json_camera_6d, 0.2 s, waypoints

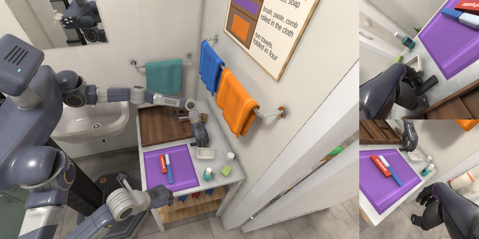R -85 334 706, 1 67 74, 84 -41 36, 32, tips 15 24 124, 21 71 125, 4 70 125, -12 71 121, -28 73 110. L 112 133 1003, 18 63 76, -26 -71 65, 29, tips 15 -24 124, 21 -69 125, 4 -69 125, -12 -69 121, -27 -71 109. Base. Camera 850, -1 -67 -74
{"right": {"position": [-0.085, 0.334, 0.706], "rotation": [-0.544, -0.619, 0.566, 0.839, -0.409, 0.359], "gripper": 0.032, "thumb": [0.015, 0.024, 0.124], "index": [0.021, 0.071, 0.125], "middle": [0.004, 0.070, 0.125], "ring": [-0.012, 0.071, 0.121], "little": [-0.028, 0.073, 0.110]}, "left": {"position": [0.112, 0.133, 1.003], "rotation": [-0.950, 0.310, -0.035, -0.256, -0.714, 0.651], "gripper": 0.029, "thumb": [0.015, -0.024, 0.124], "index": [0.021, -0.069, 0.125], "middle": [0.004, -0.069, 0.125], "ring": [-0.012, -0.069, 0.121], "little": [-0.027, -0.071, 0.109]}, "base": [0.000, 0.000, 0.000]}

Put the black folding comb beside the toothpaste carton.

{"right": {"position": [-0.085, 0.334, 0.706], "rotation": [-0.544, -0.620, 0.566, 0.839, -0.409, 0.359], "gripper": 0.032, "thumb": [0.015, 0.024, 0.124], "index": [0.021, 0.072, 0.125], "middle": [0.004, 0.070, 0.125], "ring": [-0.012, 0.070, 0.121], "little": [-0.028, 0.073, 0.110]}, "left": {"position": [0.112, 0.134, 1.006], "rotation": [-0.951, 0.308, -0.035, -0.257, -0.718, 0.646], "gripper": 0.022, "thumb": [0.015, -0.028, 0.124], "index": [0.021, -0.064, 0.125], "middle": [0.004, -0.064, 0.125], "ring": [-0.012, -0.064, 0.121], "little": [-0.027, -0.066, 0.109]}, "base": [0.000, 0.000, 0.000]}
